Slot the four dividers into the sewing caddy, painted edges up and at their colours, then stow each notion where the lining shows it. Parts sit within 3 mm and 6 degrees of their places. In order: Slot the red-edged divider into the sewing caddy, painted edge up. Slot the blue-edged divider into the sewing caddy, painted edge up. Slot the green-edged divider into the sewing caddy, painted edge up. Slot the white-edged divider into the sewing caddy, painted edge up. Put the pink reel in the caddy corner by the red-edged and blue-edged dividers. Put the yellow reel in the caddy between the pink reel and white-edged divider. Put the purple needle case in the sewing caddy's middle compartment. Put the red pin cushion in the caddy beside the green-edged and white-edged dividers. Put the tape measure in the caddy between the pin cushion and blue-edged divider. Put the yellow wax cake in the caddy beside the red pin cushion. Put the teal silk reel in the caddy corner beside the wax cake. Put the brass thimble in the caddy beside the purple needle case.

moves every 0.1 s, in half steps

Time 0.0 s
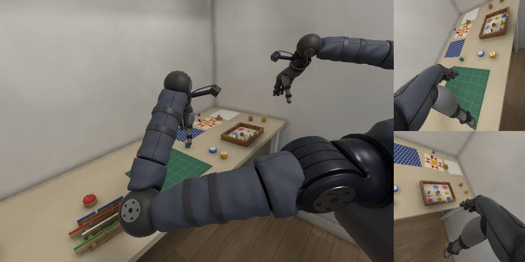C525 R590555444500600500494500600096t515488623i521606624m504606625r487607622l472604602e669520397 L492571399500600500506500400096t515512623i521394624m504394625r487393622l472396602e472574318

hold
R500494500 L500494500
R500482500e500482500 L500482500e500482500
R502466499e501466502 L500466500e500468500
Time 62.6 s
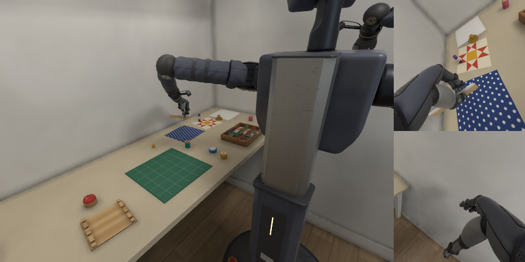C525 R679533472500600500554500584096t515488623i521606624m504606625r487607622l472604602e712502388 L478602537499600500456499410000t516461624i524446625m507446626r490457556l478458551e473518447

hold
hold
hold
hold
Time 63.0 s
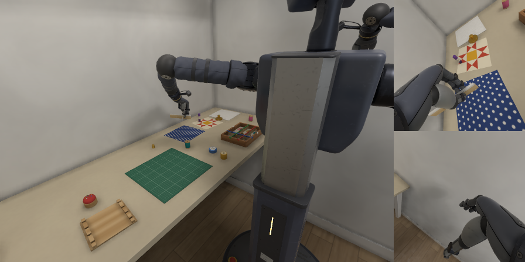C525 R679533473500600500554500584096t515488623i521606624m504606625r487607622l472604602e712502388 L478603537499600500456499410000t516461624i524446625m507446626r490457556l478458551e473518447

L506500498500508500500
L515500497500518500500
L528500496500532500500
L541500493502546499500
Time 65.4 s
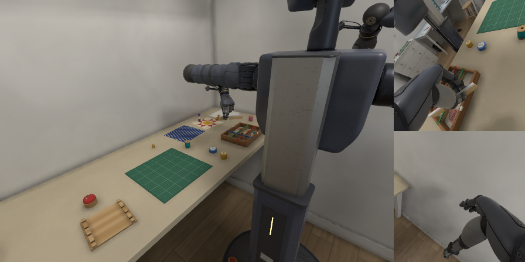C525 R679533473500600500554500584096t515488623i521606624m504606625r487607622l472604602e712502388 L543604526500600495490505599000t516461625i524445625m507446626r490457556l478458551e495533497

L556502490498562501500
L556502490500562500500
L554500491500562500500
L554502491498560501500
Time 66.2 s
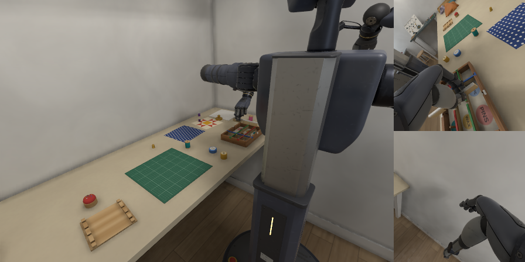C525 R679533473500600500554500584096t515488623i521606624m504606625r487607622l472604602e712502388 L563610523495600495564507576000t516461625i524445625m507446626r490457556l478458551e517536513

L505538497
L502528499
hold
L500504500t501487495
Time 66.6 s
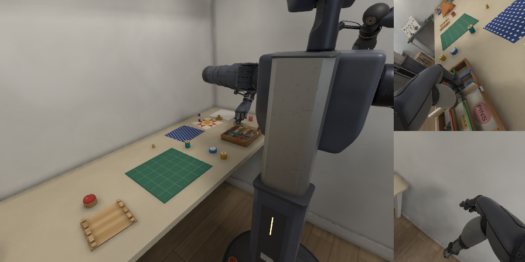C525 R679533473500600500554500584096t515488623i521606624m504606625r487607622l472604602e712502388 L563615523495600495565507575000t516461625i524445625m507446626r490457556l478458551e520538514

L500500500
hold
hold
L500502500499502498500
L502506499498504497500
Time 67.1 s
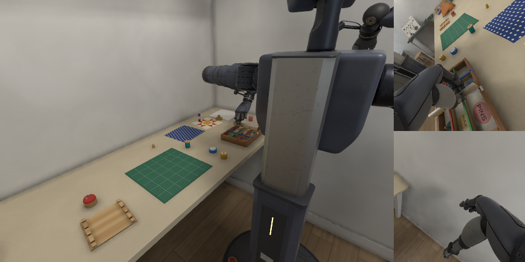C525 R679533473500600500554500584096t515488623i521606624m504606625r487607622l472604602e712502388 L563615523495600495566507575000t516461624i524445625m507446626r490457556l478458551e520538514

L501508497498504494500
L501510497498504494500
L499510498497504495500
L500510500496502493500
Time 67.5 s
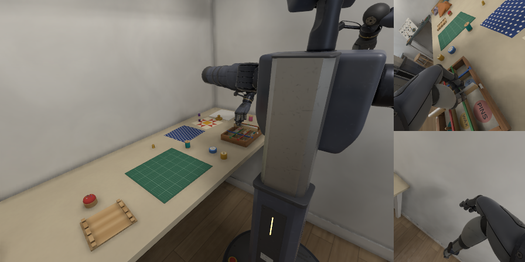C525 R679533473500600500554500584096t515488623i521606624m504606625r487607622l472604602e712502388 L563617522499600493568506573000t516461624i524445625m507446626r490457556l478458551e519539513

L498510501496500493500
L497508502
L495506503
L498506501501500502500
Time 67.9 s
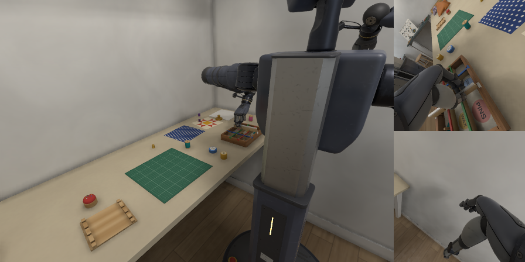C525 R679533473500600500554500584096t515488623i521606624m504606625r487607622l472604602e712502388 L563619523502600491569505573000t516461624i524445625m507446625r490457556l478458551e519539513

L500508500502500503500
L502510499503500505500
L502510499503500505500
L502510499502500503500
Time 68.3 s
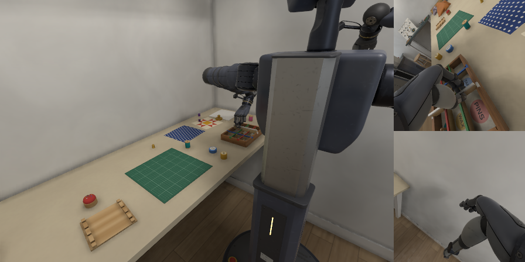C525 R679533473500600500554500584096t515488623i521606624m504606625r487607622l472604602e712502388 L563621523499600493568506573000t516461624i524446625m507446625r490457556l478458551e520540514

L502508499504500502500
L502508499
L502510499
L500510500
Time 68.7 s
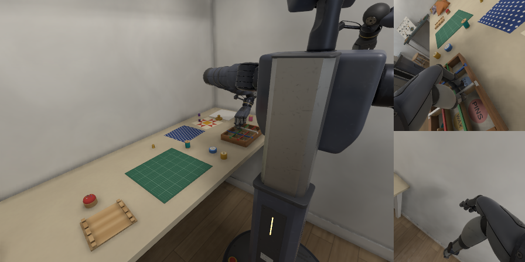C525 R679533473500600500554500584096t515488623i521606624m504606625r487607622l472604602e712502388 L563623522498600495568505573000t516461624i524446625m507446626r490457556l478458551e521541514

L500510500
L500510500
L500508500
hold
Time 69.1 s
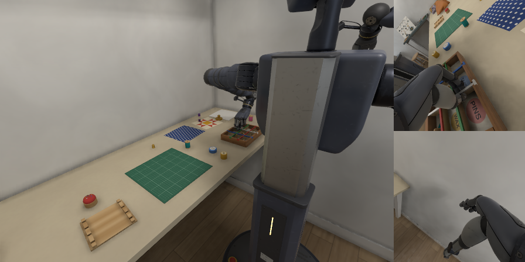C525 R679533473500600500554500584096t515488623i521606624m504606625r487607622l472604602e712502388 L563625522498600495568505573000t516461624i524446625m507446625r490457556l478458551e522542514

hold
Lt501491497i498505498m499505497
L502500499t500497499i500501499m500502499
L502498499t500501500i500499500m500499500
L500496500t500502500i501498500m500498500
L500486500t500503500i500497500m500497500
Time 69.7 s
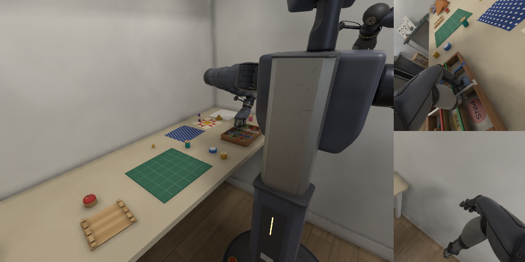C525 R679533473500600500554500584096t515488623i521606624m504606625r487607622l472604602e712502388 L563625522498600495568505573004t516463625i524444625m507444626r490457556l478458551e521541514

L500474500t500504500i500495500m500495500
L502454503500496500500t500512500i500488500m500487500r500502503l500501501
L504438507500490500500t500517500i500483500m500482500r500502506l501502505
L511442517500478500500m499485500r500501505l500501504e496476501
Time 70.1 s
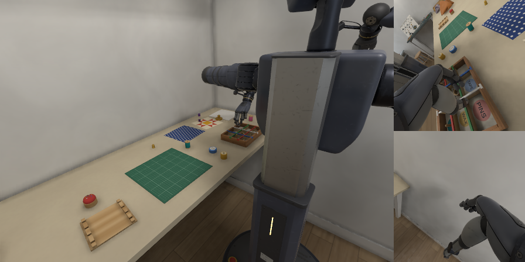C525 R679533473500600500554500584096t515488623i521606624m504606625r487607622l472604602e712502388 L564614524499600495564505577031t516476625i524430625m507430626r490459560l478460553e519539513

L517456530500464500500i499492500r500500503l501501506e505484504
L525476541501452502500r500500502e513498506
L528494546501444502500r500500502l501501504e520504509
L531502547502440499500r500500502l500500502e520504509
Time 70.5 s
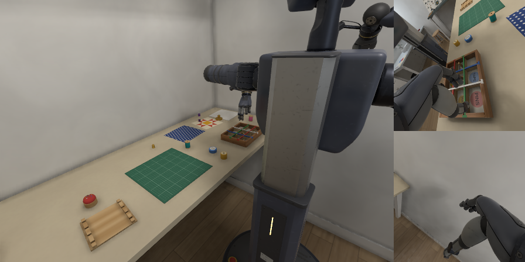C525 R679533473500600500554500584096t515488623i521606624m504606625r487607622l472604602e712502388 L570610533500600495531505595042t515482624i523425625m506424626r490459563l479461558e522537515

L530500550503440501500r500500502l500500502e520504509
L530498550503440501500r500500502
L532500549503440501500
L529500548503440501500r500501501
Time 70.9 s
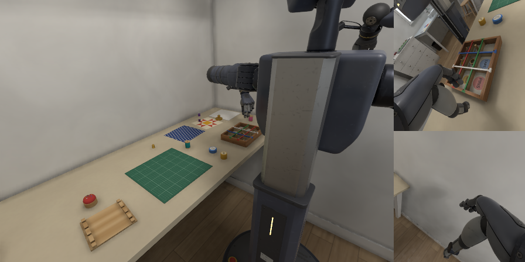C525 R679533473500600500554500584096t515488623i521606624m504606625r487607622l472604602e712502388 L577609544501600496484504599042t516482624i523425625m506424626r490459565l478461560e526538516

L529500548503442501500r500501501
L529500548503442501500
L532500549503440501500
L532500549503440501500e506500501
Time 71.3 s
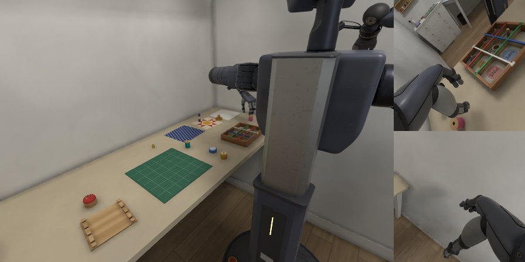C525 R679533473500600500554500584096t515488623i521606624m504606625r487607622l472604602e712502388 L584610555501600498442502581042t516482624i523425625m506424626r490460566l479461560e529540517

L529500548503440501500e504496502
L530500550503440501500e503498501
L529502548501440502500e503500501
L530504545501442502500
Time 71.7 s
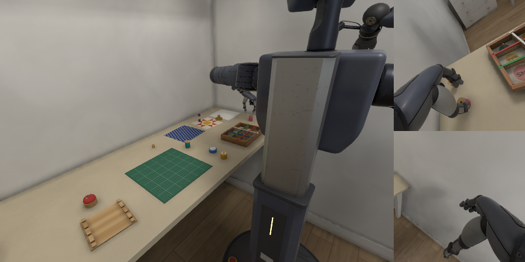C525 R679533473500600500554500584096t515488623i521606624m504606625r487607622l472604602e712502388 L590610566500600499412501547042t516482624i523425625m506424626r490460566l479461560e530540518

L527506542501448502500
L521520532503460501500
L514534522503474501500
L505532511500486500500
